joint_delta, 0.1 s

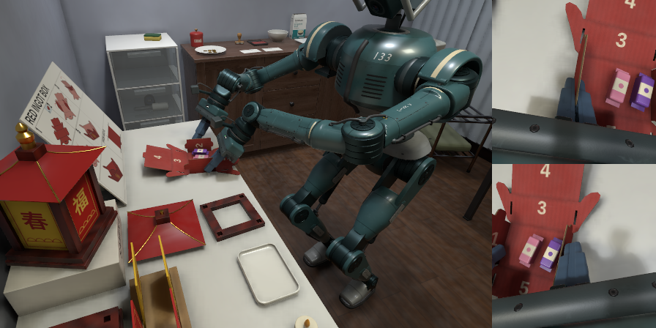R joints 43 45 -41 110 -141 81 41, 551 -235 44, 60 5 -79, 6 -100 -1, 0. L joints 78 4 -93 79 -139 65 67, 574 -99 18, 62 -21 -75, -33 -94 -1, 1. Torso joints 277. Base. Camera 878 605 534, -44 -71 -55, -86 51 2

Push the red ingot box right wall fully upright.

R512527512461594445370501 L497499498497502494497499 B500500500
